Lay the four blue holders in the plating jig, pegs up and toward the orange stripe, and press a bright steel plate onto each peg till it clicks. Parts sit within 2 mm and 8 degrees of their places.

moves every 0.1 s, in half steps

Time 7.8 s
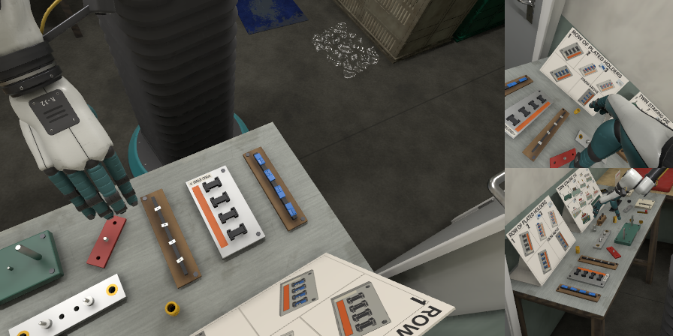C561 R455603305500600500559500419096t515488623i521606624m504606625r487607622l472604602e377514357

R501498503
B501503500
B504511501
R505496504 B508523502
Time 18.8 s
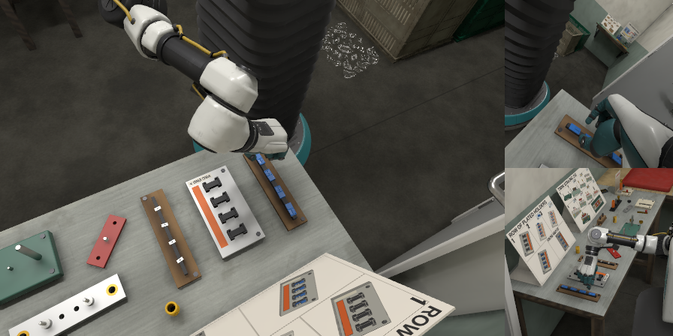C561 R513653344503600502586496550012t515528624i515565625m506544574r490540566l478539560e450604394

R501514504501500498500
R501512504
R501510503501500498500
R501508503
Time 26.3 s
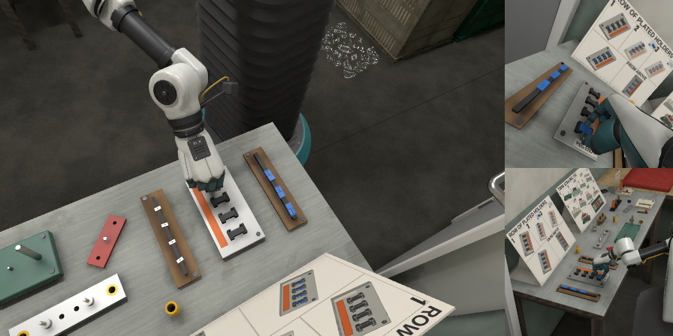C561 R488662330503600495544494411005t515532624i516559626m506545564r490542558l478541552e424591412

Rt500494500i499507500m500500502r500500502l500500502
Rt500496500i499506500m500499505r500498503
Rm500500504r500499506l501497503
Rm500499506l501498503
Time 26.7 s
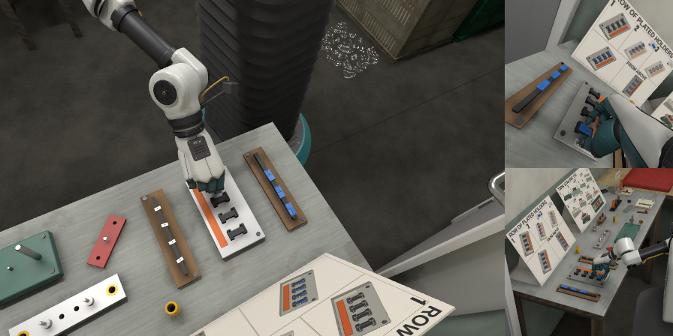C561 R488662330503600495544494411013t515527624i515566626m507544568r490540561l478540554e424591412

R504492501500504500500m500499505r500500504l501499503
R506484502500508500500l500500502
R516478503499518502500t500501500m500500502r500500502l500500502
R529474508499534502500m500500502l500500502
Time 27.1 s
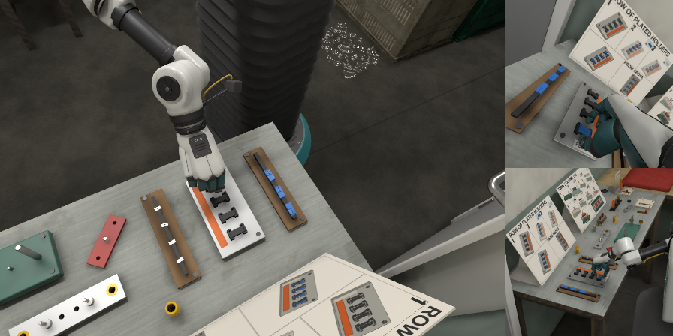C561 R488660330502600495539494408013t515527624i515566626m507543573r490540565l478539558e425591412

R543476510498550499500
R551480513498562499500
R554484514500568500500
R558488515501572503500
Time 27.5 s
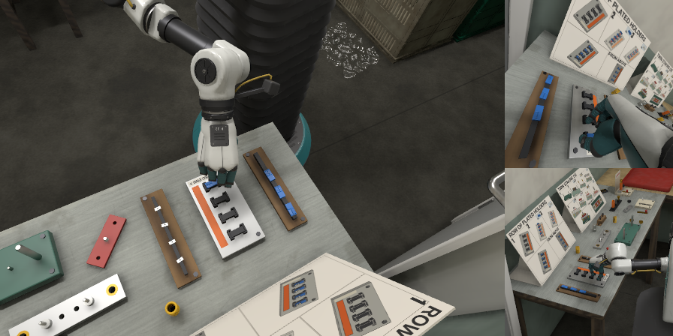C561 R497656332501600493502493400012t515528624i515566626m507543574r490540566l478539559e444615422

R561492514501576503500
R566496516502582501500
R570500517500586500500
R571502520501590503500
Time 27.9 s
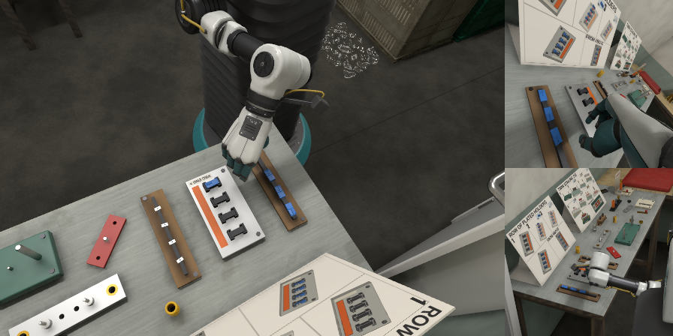C561 R508656335498600495450495414012t515528624i515566626m507543574r490540566l478539559e482629426

R566504518501582503500
R554504514499566502500
R535506510499544502500
R519506506499526502500
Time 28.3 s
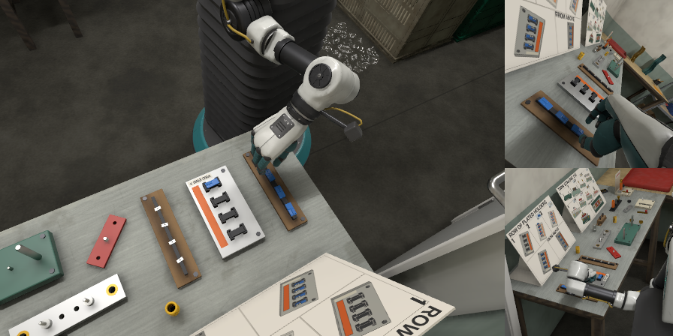C561 R519657338495600496416494445012t515528624i515566626m507543574r490540566l478539559e505627422

hold
R503500503
hold
R502498501500500500500
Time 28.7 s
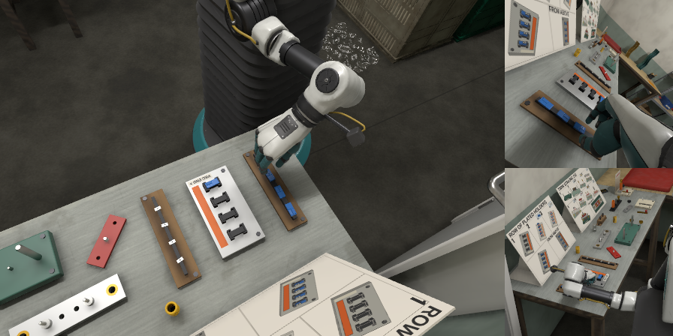C561 R520658338495600497414494450012t515528624i515566626m507543574r490540566l478539559e506627422

hold
hold
R499508497500502500500
R496518492503504499500
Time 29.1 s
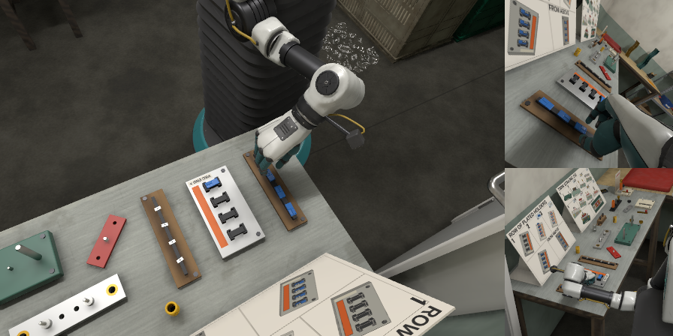C561 R520659337495600497413494450012t515528624i515566626m507543574r490540566l478539559e506627421

R496520492
R497516495500502500500
R500510500
R499506502
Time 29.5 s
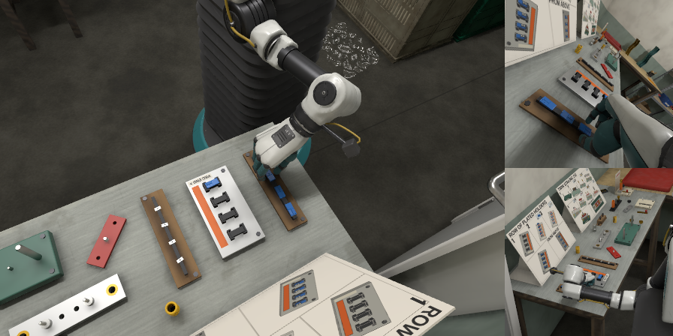C561 R519663336495600498413494451012t515528624i515566626m507543574r490540566l478539559e506626420

hold
hold
hold
Rt500505500i500494500
hold
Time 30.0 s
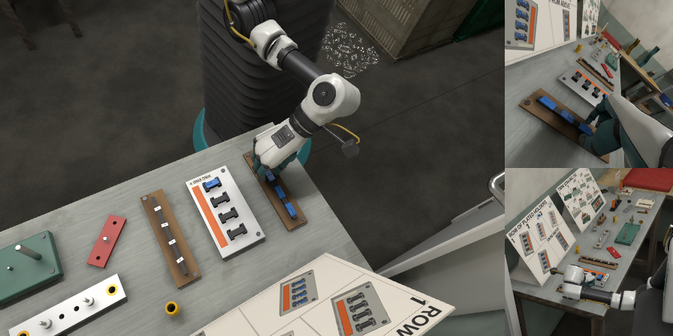C561 R519663336495600498413494451008t515530624i515563626m507543574r490540566l478539559e506626420

Ri500494500
Rt500504500i501494500
Rt500504500i501494500
Rt500501500i500497499
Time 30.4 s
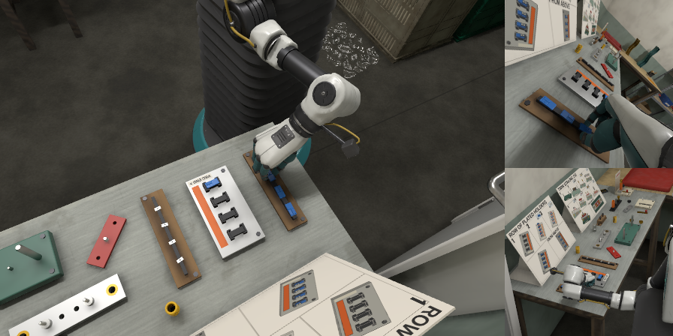C561 R519663336495600498413494451003t515533625i516559627m507543574r490540566l478539559e506626420

Rt501505498i501493497m500500498r500500499l501500499
Rt501507498i501492497m500500497r500500497l501500497
Rt501509498i501492498m500500497
R498488499500496500500t501509498m500500497r500500497l501500497
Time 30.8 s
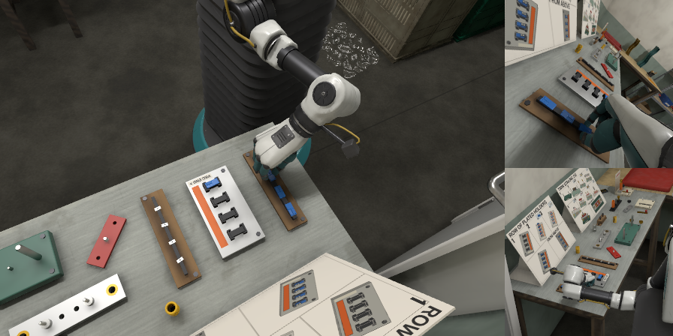C561 R519663336495600498413494451002t515533625i516558626m507543571r490540563l479539556e506626420

R494478498500488500500m500500497r500500497l500500498
R484472492500472500500m500500497l500500498
R471472486500454500500m500500497r500500497l500501498
R455476478500430500500
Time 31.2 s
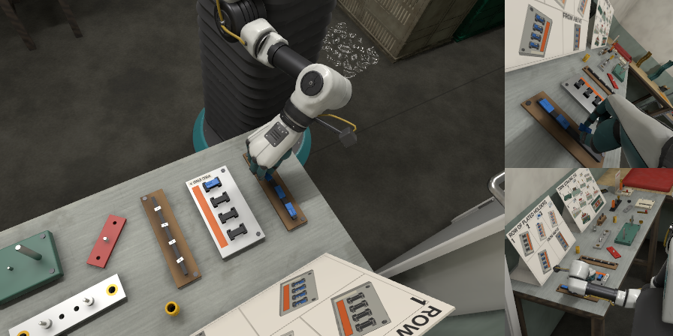C561 R515658334496600497426495433002t515534625i516558626m507544568r490540560l479540554e500628421

R444478471500412500500m500500497r500501498l500501499
R439482469498404499500
R441486469498404499500
R444492471499406497500m500501499r500501499l500501499
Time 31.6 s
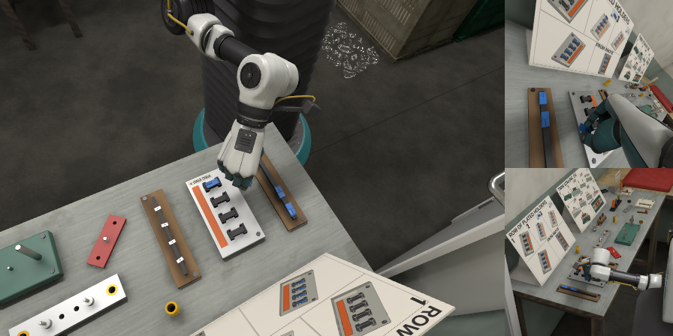C561 R504656327498600494480494402002t515534625i516558626m507544565r490541559l478540553e471626421

R446498471501408498500
R450500473501414498500
R457504477501426498500
R467508480501440498500
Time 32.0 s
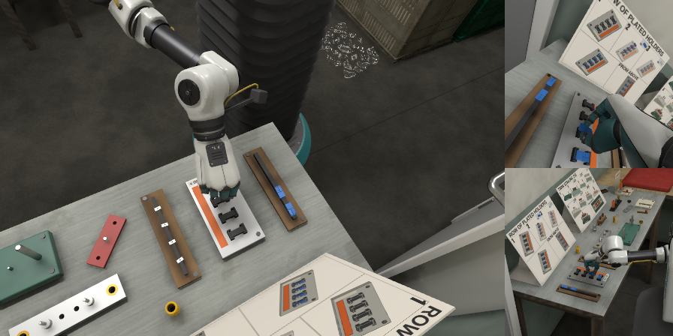C561 R494657322501600495535495406003t515534625i516558626m507545565r490542558l478541552e437606412

R477510486499462497500
R486508491499480497500
hold
R498500499500498500500
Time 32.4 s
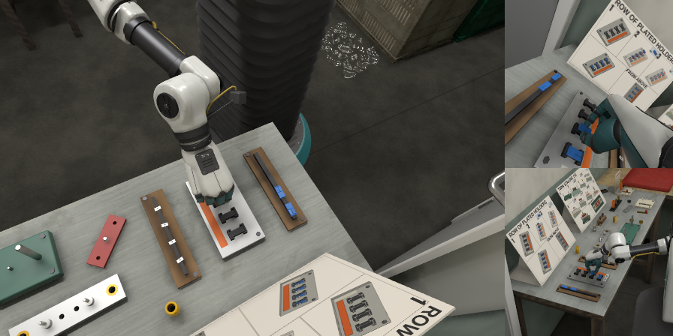C561 R492659321503600495547494412003t515534625i516558626m507545565r490542558l478541552e431597408

hold
hold
R502500501
R502504501
R502510501500502500500
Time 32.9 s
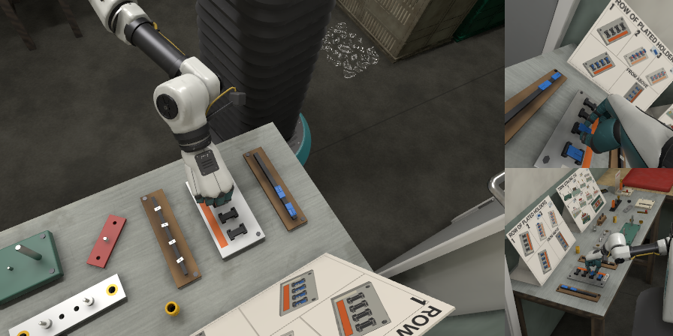C561 R492660321503600495547494412003t515534625i516558626m507545565r490542558l478541552e431598408

R502512501
R502512501500502500500
R502506501
R502504501500502500500
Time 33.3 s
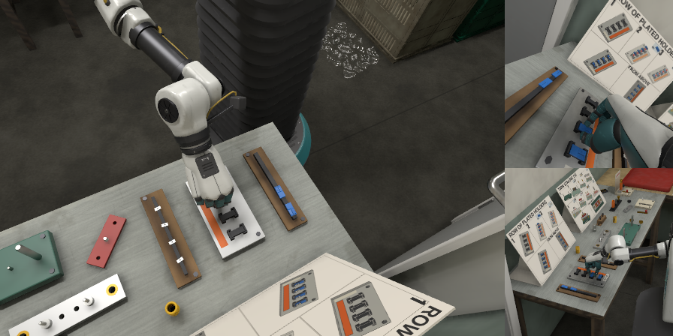C561 R492662321503600495546494411003t515534625i516558626m507545565r490542558l478541552e433601410

hold
hold
R502498501
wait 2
Rt501504499i501496499
Rt499500500i500499500
Rt500498500i500502500
Rt500496500i499504500
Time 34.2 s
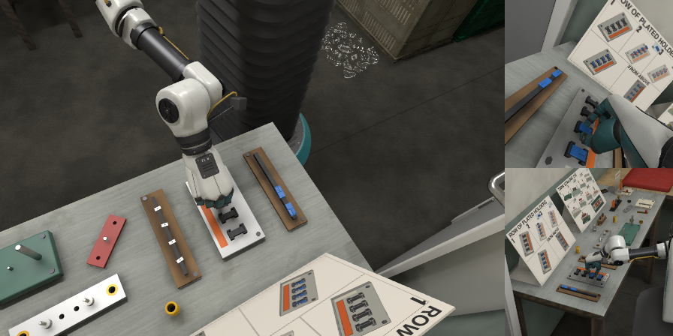C561 R492662320503600495545494411005t515532625i516559626m507545565r490542558l478541552e434601410

Rt500493500i499509499m500500502r500500502l500500502
Rt500495500r500500503l500499504
Rt500498500i500504500m500498505r500500504
Rt500501500r500500504l501498503
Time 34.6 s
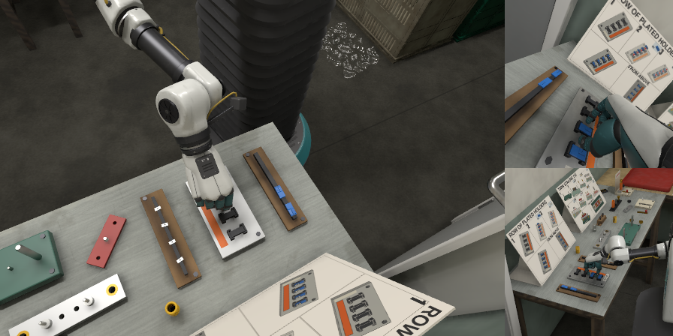C561 R492662320503600495545494411014t515527625i515567626m507544568r490541561l478540556e434602410

R504492501499502502500i500499500m499500503l501499503
R508482503499508502500m499500502r500500502l501499503
R518476504500520500500m500500502r500500502
R530474506500536500500m500500502
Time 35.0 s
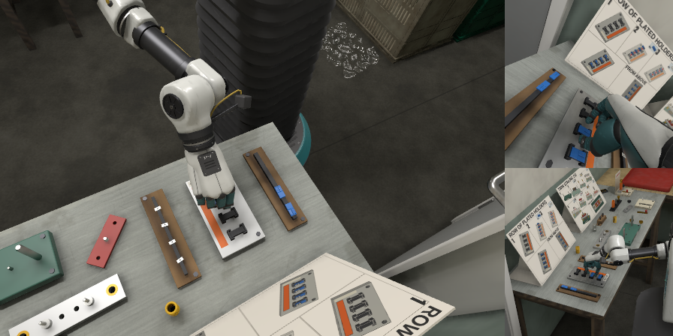C561 R493660321502600494540494409012t515528625i515566626m506543571r490541564l479539559e435603410

R545476511500556500500m500500502r500499501
R557478513500574500500m500500502r500499501
R565484513500586500500m500501502
R571488513499592502500
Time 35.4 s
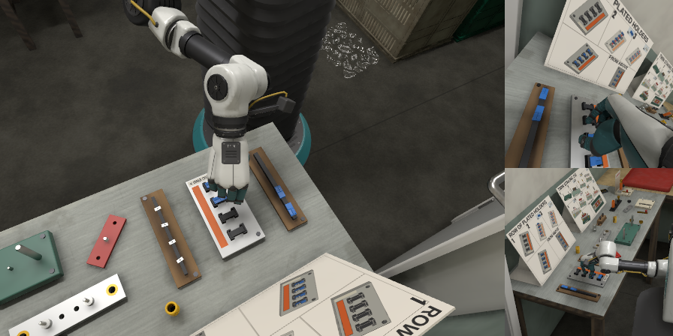C561 R502656323501600494496494400012t515528625i515566626m506543573r490540566l479539559e458621417

R575492515501598503500
R578496518501602503500
R580500519501604503500
R571502515501592503500
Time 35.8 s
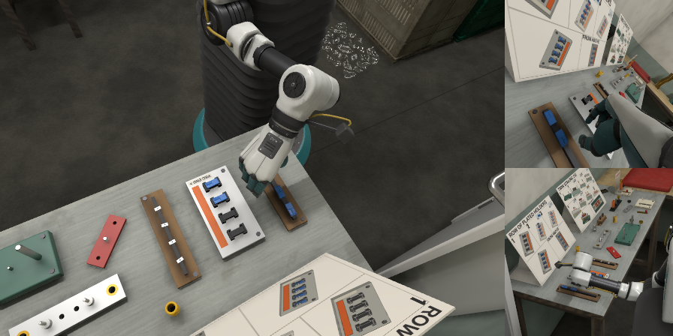C561 R516656326497600496434495425012t515528625i515566626m506544574r490540566l479539559e497627416

R559504513499576502500
R537504508499552502500
R523506508499530502500
R509502505500514500500
